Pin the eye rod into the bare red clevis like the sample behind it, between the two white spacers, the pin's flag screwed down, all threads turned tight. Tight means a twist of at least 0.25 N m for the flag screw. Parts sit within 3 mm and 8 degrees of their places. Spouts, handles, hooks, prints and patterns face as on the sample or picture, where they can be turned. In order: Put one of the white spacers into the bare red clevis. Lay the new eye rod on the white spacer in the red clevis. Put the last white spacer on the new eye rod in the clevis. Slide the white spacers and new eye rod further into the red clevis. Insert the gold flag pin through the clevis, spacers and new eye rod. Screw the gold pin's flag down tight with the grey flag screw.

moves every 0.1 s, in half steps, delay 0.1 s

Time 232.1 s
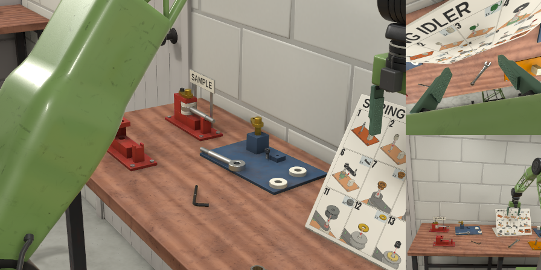C522 R581614523500600500551500414104e512474471

hold
B500502506
B500506521
B500511539
B501514552
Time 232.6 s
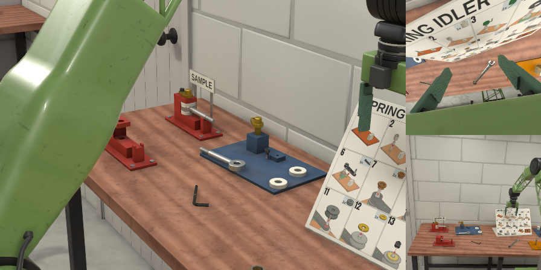C522 R575614531500600500554500416104e509474475

B501516556
B501514551
B502510538
B501505519
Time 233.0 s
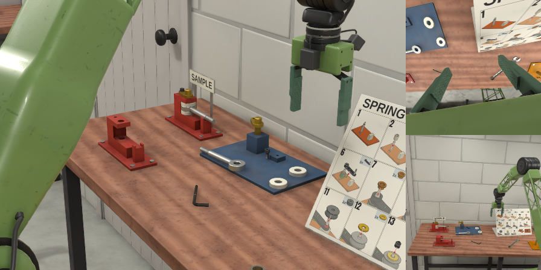C522 R549614560500600500567500426104e493474494

hold
hold
hold
hold
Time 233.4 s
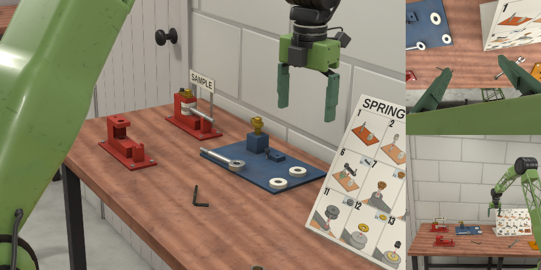C522 R547614563500600500568500427104e490474498

R496522516500486500460
R491548534500472500460
R489570550500460500460
R485578556500452500460
